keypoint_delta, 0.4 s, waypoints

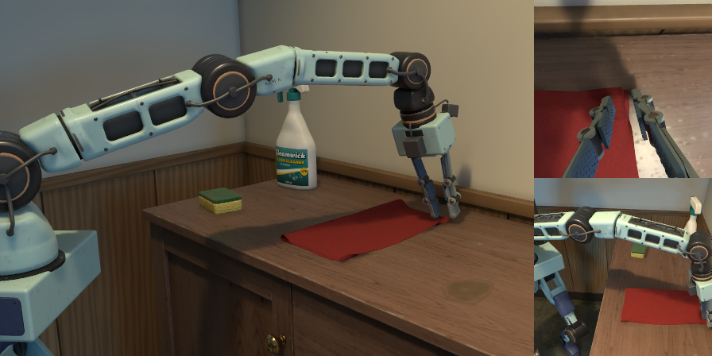R 323 397 1340, 28 95 12, 75 -14 -65, 27. Camera 429, -1 24 97, 100 5 0

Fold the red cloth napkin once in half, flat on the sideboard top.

R481440480498500500498500500
